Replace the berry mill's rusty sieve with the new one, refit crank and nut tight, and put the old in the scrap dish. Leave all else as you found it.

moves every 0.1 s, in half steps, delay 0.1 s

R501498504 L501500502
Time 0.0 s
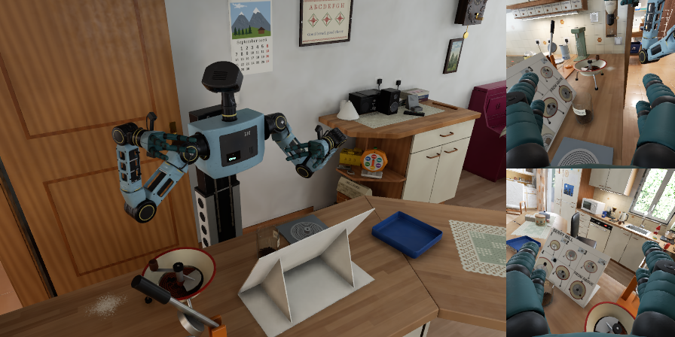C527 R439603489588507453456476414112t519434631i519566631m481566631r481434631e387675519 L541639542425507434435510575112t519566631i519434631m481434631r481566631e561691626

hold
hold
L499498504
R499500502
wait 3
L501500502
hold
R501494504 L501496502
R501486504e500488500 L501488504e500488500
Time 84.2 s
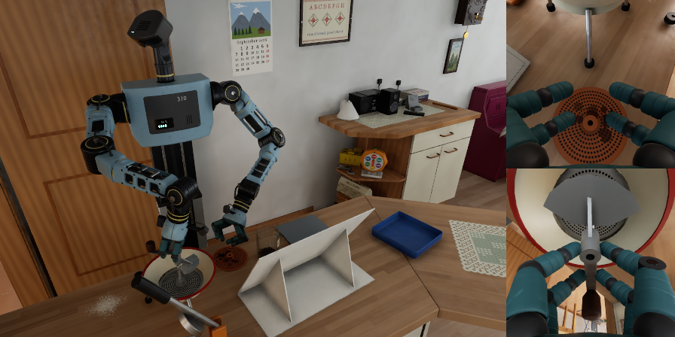C527 R433667444472596503491500400016t519483630i519516630m481513629r481488629e382601480 L466697488456566439419500559033t519525609i519476609m481476609r481525609e515640591

hold
hold
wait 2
R494498502 L496500501
L494500500
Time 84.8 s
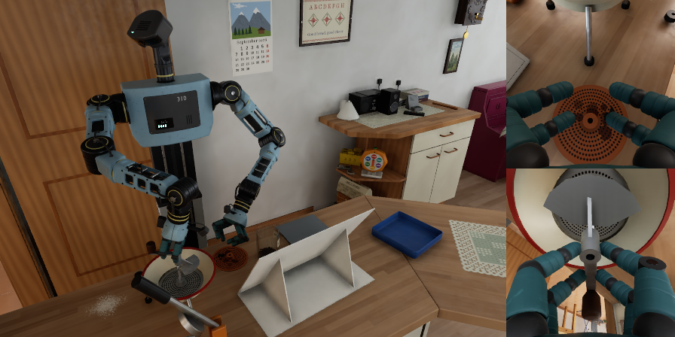C527 R433668444472596502491500400016t519483630i519516630m481513629r481488629e382601480 L467697488456566439419500559033t519525609i519476609m481476609r481525609e515640592

hold
hold
hold
hold
hold
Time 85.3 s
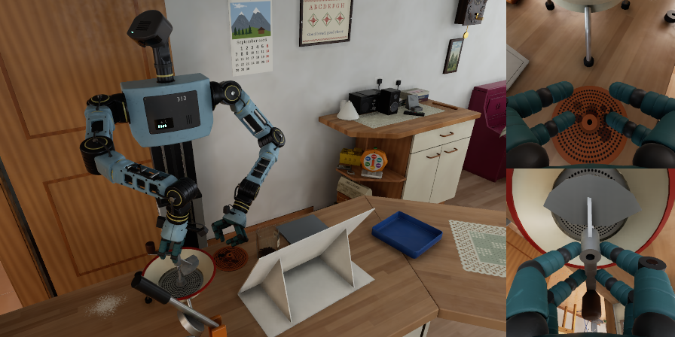C527 R432668444472596502491500400016t519483630i519516630m481513629r481488629e382601480 L466697488456567439419500559033t519525609i519476609m481476609r481525609e515640591

R497502503
R497504503
R497508503
R499510502
R499512502
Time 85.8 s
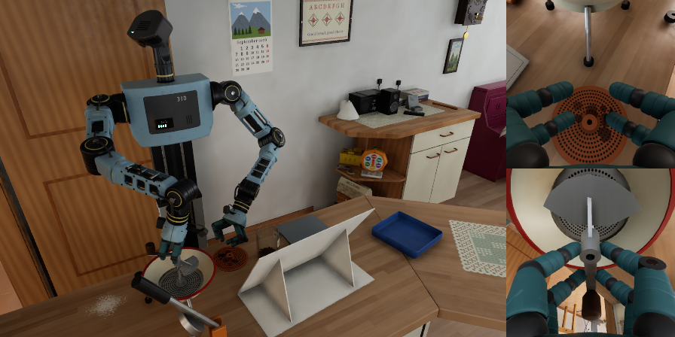C527 R432669444472596502491500400016t519483630i519516630m481513629r481488629e382602480 L466697488456566439419500559033t519525609i519476609m481476609r481525609e515640591

R499512502
R499512502
R499512502
R497512503
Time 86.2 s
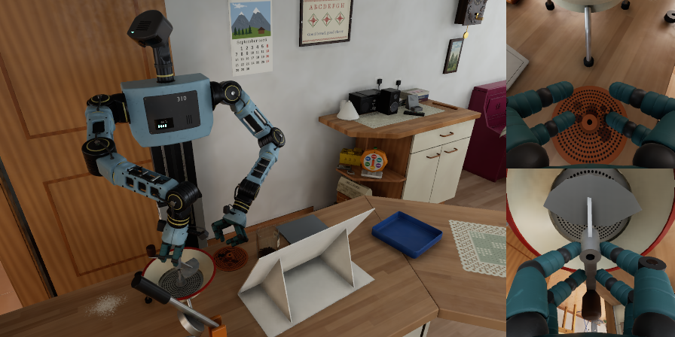C527 R432671444472596502491500400016t519483630i519516630m481513629r481488629e382603480 L466697488456566439419500559033t519525609i519476609m481476609r481525609e515640591

R497512503
R497512503
R499512502
R499512502
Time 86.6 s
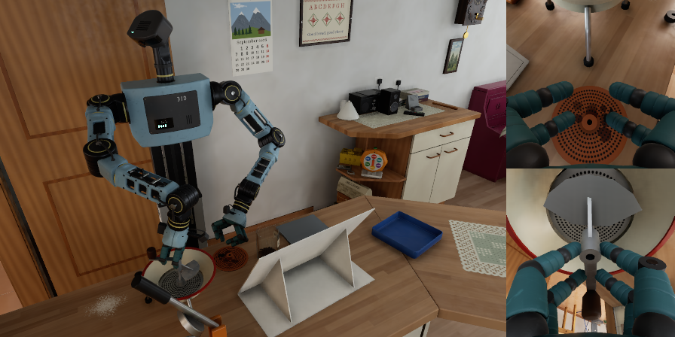C527 R432674444472596502491500400016t519483630i519516630m481513629r481488629e383604481 L466697488456566439419500559033t519525609i519476609m481476609r481525609e515640591

R499512502
R499512502
R497512503
R497512503
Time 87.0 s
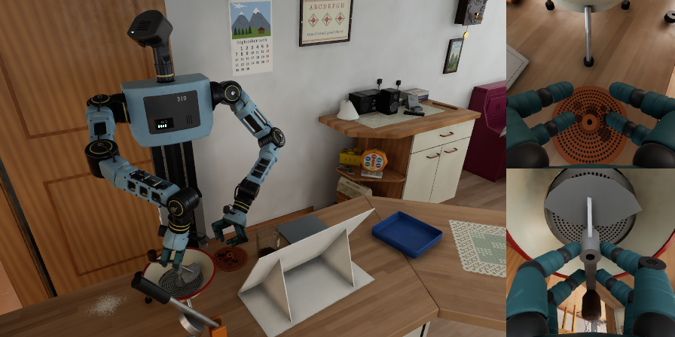C527 R432676444472596502491500400016t519483630i519516630m481513629r481488629e383605481 L466697488456566439419500559033t519525609i519476609m481476609r481525609e515640591

R497512503
R499514502
R499514502
R499512502
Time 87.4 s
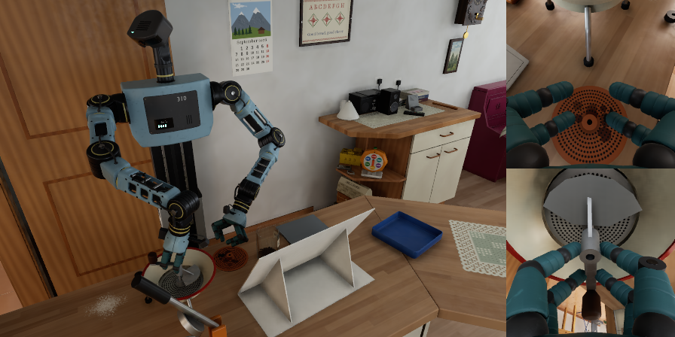C527 R432678444472596502491500400016t519483630i519516630m481513629r481488629e384606482 L466697488456566439419500559033t519525609i519476609m481476609r481525609e515640591

R497512503
R497512503
R497512503
R499512502
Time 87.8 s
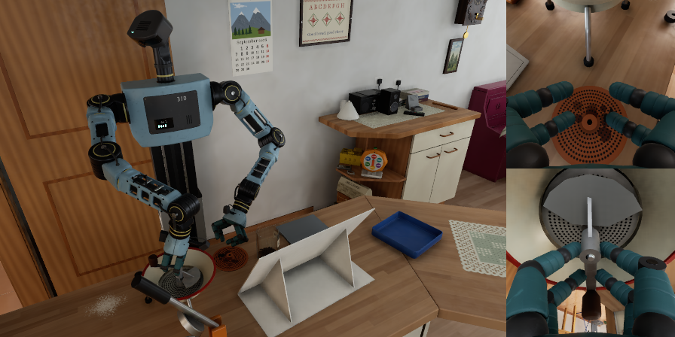C527 R432681444472596502491500400016t519483630i519516630m481513629r481488629e385607483 L466697488456566439419500559033t519525609i519476609m481476609r481525609e515640591

R499512502
R499512502
R499512502t500507497i500487495m500488494r500511495
R497508503t500502499i500496498m500496498r500504498
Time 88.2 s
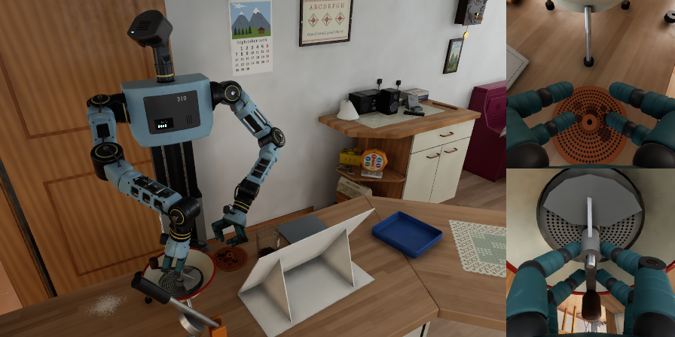C527 R432683444472596502491500400016t519483630i519516630m481513629r481488629e386608483 L466697488456566439419500559033t519525609i519476609m481476609r481525609e515640591

Rt500499500i500501500m500501500r500499500
Rt500497500i500503500m500503500r500497500
Rt500496500i500503500m500504500r500497500
Rt500497500
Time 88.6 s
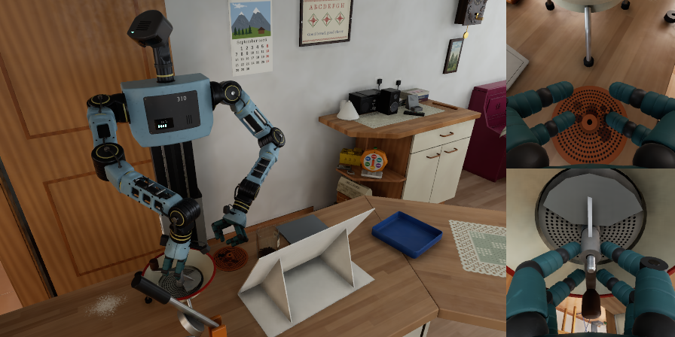C527 R432684444472596502491500400021t519481630i519519630m481515629r481485629e386609484 L466697488456566439419500559033t519525609i519476609m481476609r481525609e515640591

Rt500499500i500502500
Rt500499501m500504501r500496501
Ri500502501m500504501r500495501
Rt500498501i500502501m500505502r500494502
Rr500496501
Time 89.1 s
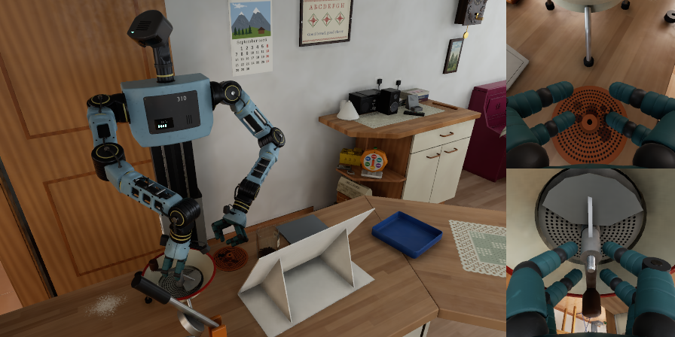C527 R432684444472596502491500400027t519478631i519521630m481520630r481481630e386609484 L466697488456566439419500559033t519525609i519476609m481476609r481525609e515640591

Rr500497501
Ri500501500
Rm500501500
hold
R499484502
R499460502e491476490
R495430503
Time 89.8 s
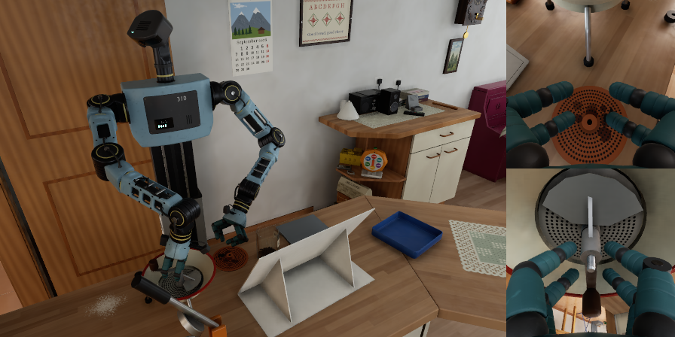C527 R432684444472596502491500400029t519477631i519523631m481523631r481477631e386609484 L466697488456566439419500559033t519525609i519476609m481476609r481525609e515640591

R490408509
R474406517502492499500t500495500i500505500m500505500r500495500
R455422533507480496500
R439450543513456494500r500495500
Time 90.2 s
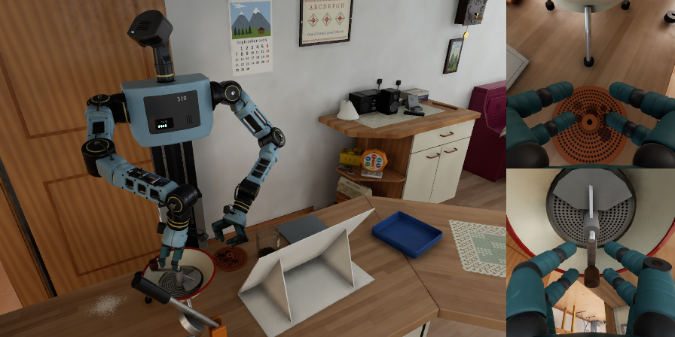C527 R431671445472596502492499400031t519476631i519523631m481523631r481477631e380603480 L466697488456566439419500559033t519525609i519476609m481476609r481525609e515640591

R432472549520428491500e396486488
R430490549524404489500e400490496
R432500549527388487500e403488501
R434508548527382487500
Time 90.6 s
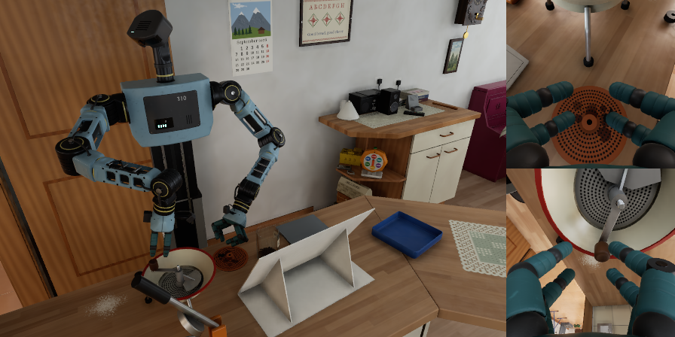C527 R422665451476597501524507403039t519472631i519528631m481528631r481472631e364600477 L466697488456566439419500559033t519525609i519476609m481476609r481525609e515640591

R436514548526380487500
R438522545524380488500
R441532544519378487500
R445542541517378487500
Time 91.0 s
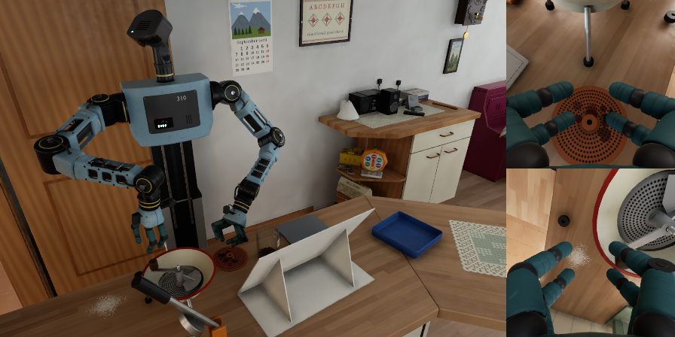C527 R412667458483599500578514439039t519472631i519528631m481528631r481472631e349599478 L466697488456566439419500559033t519525609i519476609m481476609r481525609e515640591

R450550538515378488500e438506523
R457556532513380488500e451502519
R464562528511378487500
R467564525509380487500
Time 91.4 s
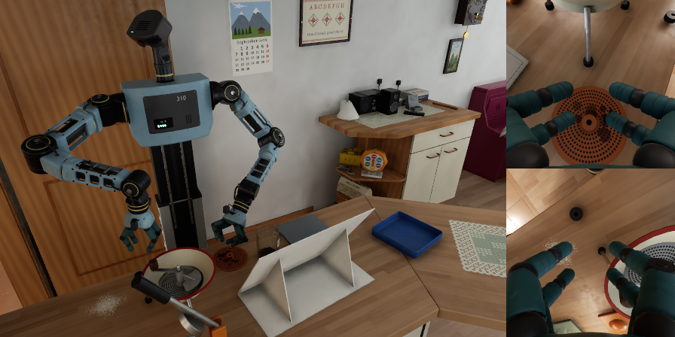C527 R404674464490599500599510503039t519472631i519528631m481528631r481472631e338600482 L466697488456566439419500559033t519525609i519476609m481476609r481525609e515640591

R471566522507380488500
R473566522503392489500
R476568519501410489500
R479564516500436492500
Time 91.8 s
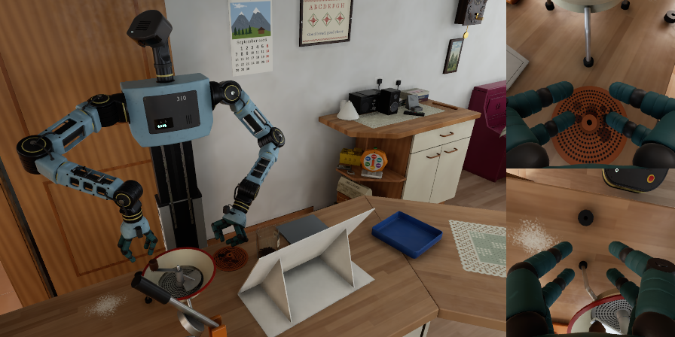C527 R399685467497600500577502563039t519472631i519528631m481528631r481472631e332602485 L466697488456567439419500559033t519525609i519476609m481476609r481525609e515640591

R485560512499462496500
R489554511
R494550508
R495540505
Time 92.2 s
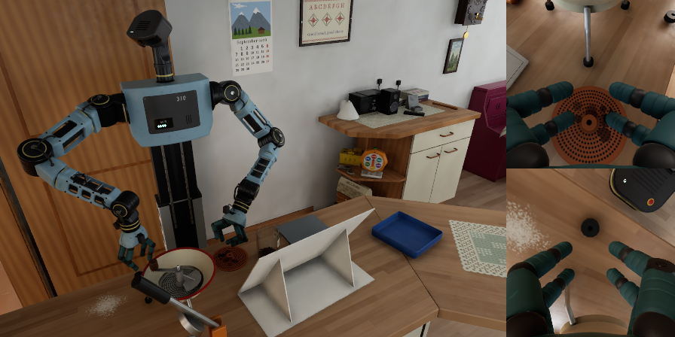C527 R396695469500600500557500582039t519472631i519528631m481528631r481472631e331605486 L466697488456567439419500559033t519525609i519476609m481476609r481525609e515640591

hold
hold
hold
hold
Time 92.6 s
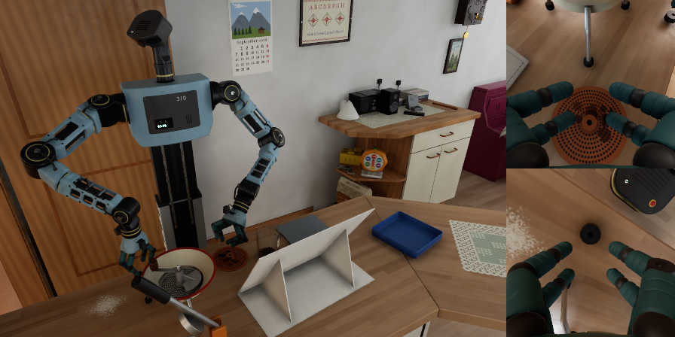C527 R396700470500600500556500583039t519472631i519528631m481528631r481472631e332607487 L466697488456567439419500559033t519525609i519476609m481476609r481525609e515640591

hold
hold
R502500501
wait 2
R501498502
hold
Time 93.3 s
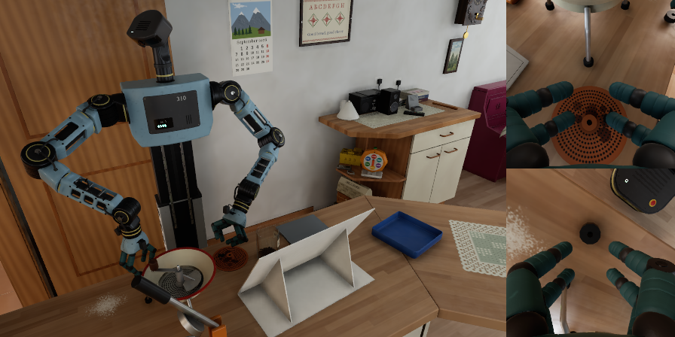C527 R396700470500600500556500583039t519472631i519528631m481528631r481472631e332607487 L466697488456567439419500559033t519525609i519476609m481476609r481525609e515640591

hold
R499522502t500503499i500497499m500496499r500504499
R499544502t500506499i500491499m500491498r500509498
R497558503t500502500i500497500m500497500r500503500e524522496
R499556502t500504500i500493499m500493499r500507499
R499546502t500503501i500497501m500497501r500503501
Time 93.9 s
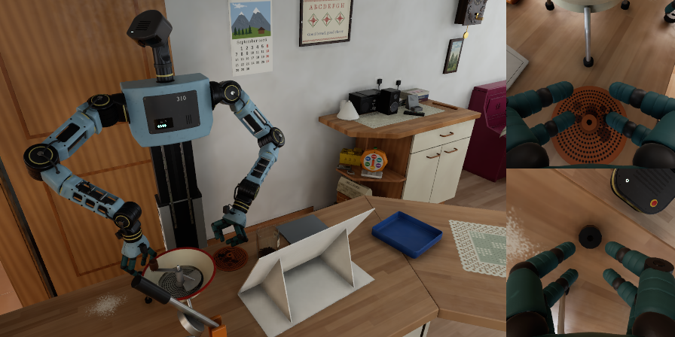C527 R396706470500600500556500583030t519476630i519523630m481522630r481477630e334609486 L466697488456567439419500559033t519525609i519476609m481476609r481525609e515640591

R499536502t500504501r500504501
R499522502t500504500i500497501m500498501r500503501
Rt500502499i500498499m500498499r500502499
Rt500505498i500491497m500493498r500507497
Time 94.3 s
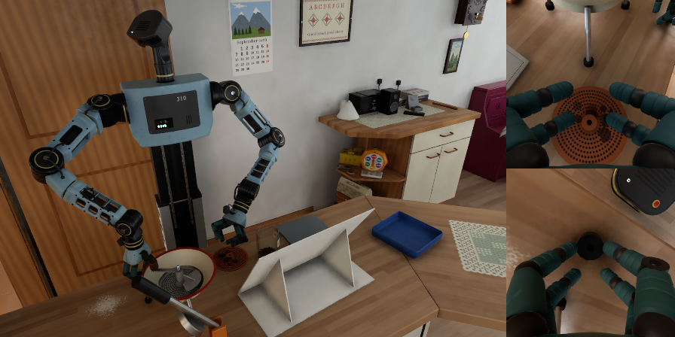C527 R396712470500600500556500583027t519478632i519521631m481519631r481481631e337612486 L466697488456567439419500559033t519525609i519476609m481476609r481525609e515640591

R501498502t500506498i500488496m500491497r500509497
R501486502t500508498i500486496m500490497r500510497
R501472502t500509498i500486496m500492498
R501460502m500495498r500505498
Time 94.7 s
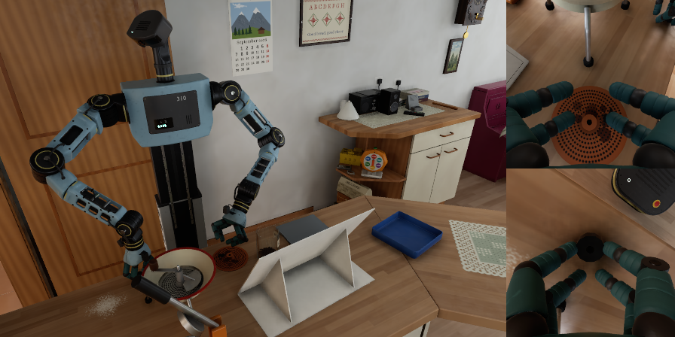C527 R396712470500600500556500583025t519479631i519520631m481512629r481488629e337612486 L466697488456567439419500559033t519525609i519476609m481476609r481525609e515640591

R499456502
R499466502
hold
hold
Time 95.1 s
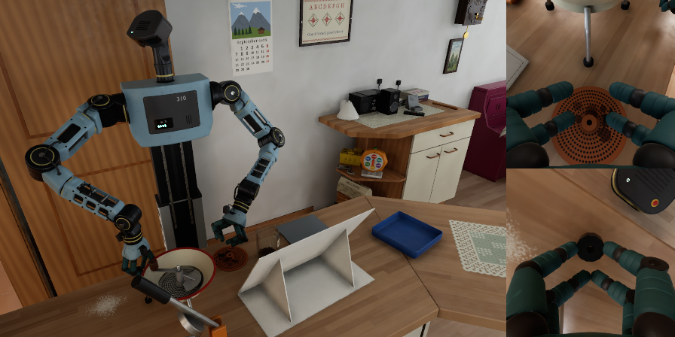C527 R396706470500600500556500583025t519480631i519520631m481507627r481492627e334609486 L466697488456566439419500559033t519525609i519476609m481476609r481525609e515640591

hold
hold
R501472502
R501444502
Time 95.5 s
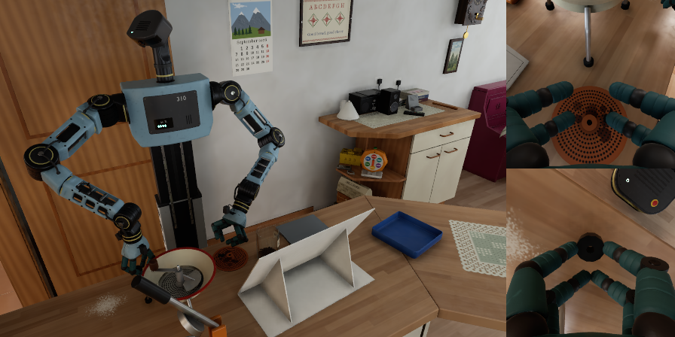C527 R396705469500600500556500583025t519480631i519520631m481507627r481492627e334609486 L466697488456567439419500559033t519525609i519476609m481476609r481525609e515640591

R504404501500494500500
R508378498500482500500r500500501
R517362493500456500500e482440494
R528360488502432499500
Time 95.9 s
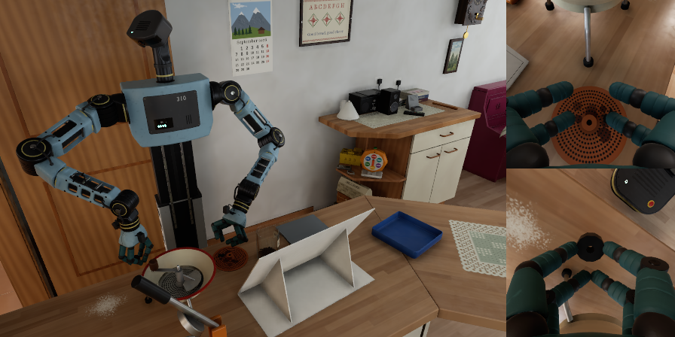C527 R397691469500600499552500585025t519480631i519520631m481507627r481492627e330604487 L466697488456566439419500559033t519525609i519476609m481476609r481525609e515640591

R550374477502412501500
R575394464501404502500t500507498i500487496m500501501
R604422448501398502500i500488496r500499500
R626448438500394500500m500502501
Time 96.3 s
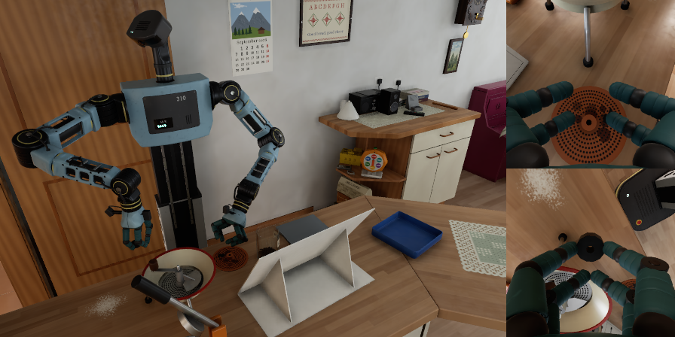C527 R405671465500600500509500600025t519479631i519520631m481508627r481492628e332596484 L466697488456567439419500559033t519525609i519476609m481476609r481525609e515640591

R637470433500392500500
R637486433500396500500r500499500
R625496440498414499500
R603506450498438499500i500487496m500499500
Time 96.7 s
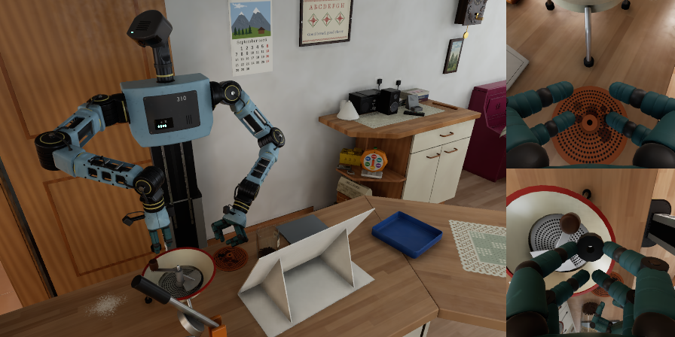C527 R426667454499600501453498588025t519479631i519520631m481509628r481491628e352595477 L466697488456567439419500559033t519525609i519476609m481476609r481525609e515640591

R576514466497464497500t500508498r500501500
R552522476i500486495r500502499e566512505
R529528486m500499499e545510505
R514532490i500487496r500500499
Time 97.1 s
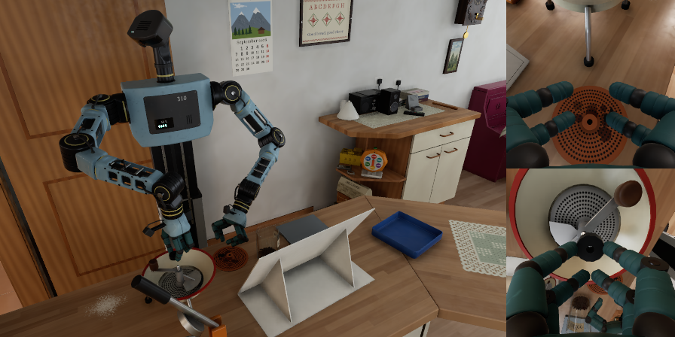C527 R439669448500600501435499576025t519479631i519520631m481508628r481492628e369597477 L466697488456566439419500559033t519525609i519476609m481476609r481525609e515640591

R505524495t500507498i500488496m500501500r500499500
hold
R499504502498500501500
R499500502t500508498i500486496m500499500r500501500
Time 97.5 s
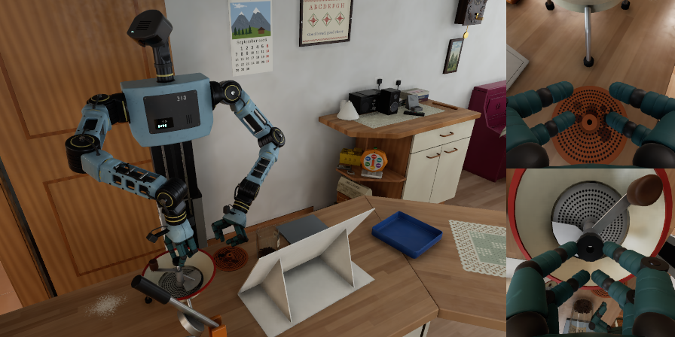C527 R440673447500600501435500576025t519479631i519520631m481508627r481491627e372598477 L466697488456566439419500559033t519525609i519476609m481476609r481525609e515640591

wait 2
R498500501
hold
R496504501i500488496m500501501r500499501
R496506501t500507498i500489496m500502501r500498501
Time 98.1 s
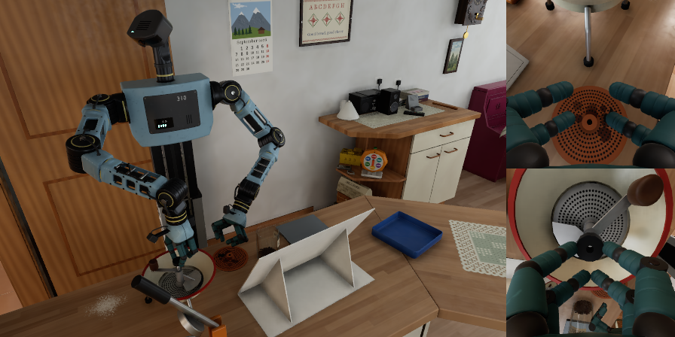C527 R440673447500600500435500576025t519479631i519520631m481508627r481492627e372599478 L466697488456566439419500559033t519525609i519476609m481476609r481525609e515640591

R496510501
R498512501t500506498i500490496m500502500r500498500
R499512502i500490497
R499512502r500499500
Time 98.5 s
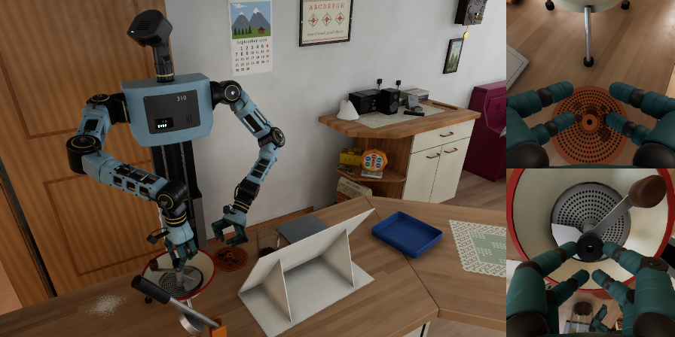C527 R440674447500600500435500576025t519479631i519520631m481509628r481491628e373599478 L466697488456566439419500559033t519525609i519476609m481476609r481525609e515640591

R499512502t500508498i500487496m500498500r500502500
R499512502i500486495m500497499r500503499
R499510502t500509498i500485495
hold
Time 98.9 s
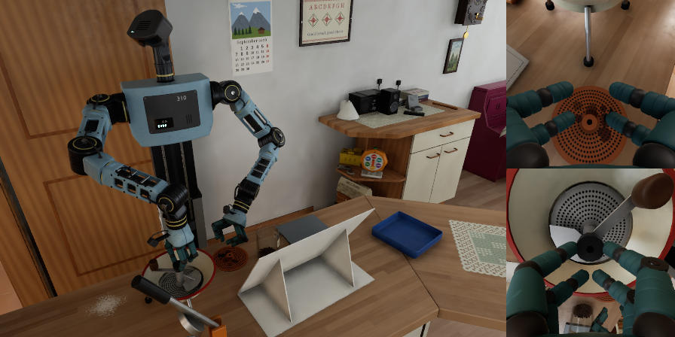C527 R440677447500600500435500576025t519479631i519520631m481509628r481491628e373600478 L466697488456566439419500559033t519525609i519476609m481476609r481525609e515640591

Rt500508498i500486496
Rt500507498i500487496m500501500r500499500
hold
R499500502t500506498i500488496
R499500502499508498500
